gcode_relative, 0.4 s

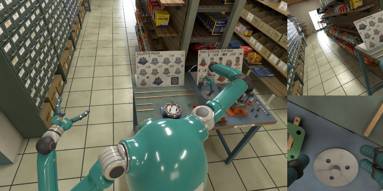R 380 -620 78, -2 0 -100, 98 19 -2, 72, tips 0 -46 146, 12 43 147, -12 43 147. L 360 335 337, 81 -58 -7, -56 -75 -36, 126, tips 0 75 145, 12 -74 147, -12 -74 147. Base. Camera -322 289 1011, 64 -33 -70, -43 -90 4

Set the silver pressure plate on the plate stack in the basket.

T1 G91 G1 X7.8 Y-52.1 Z-6.1 A-0.1 B-0.2 C4.8 S72.9
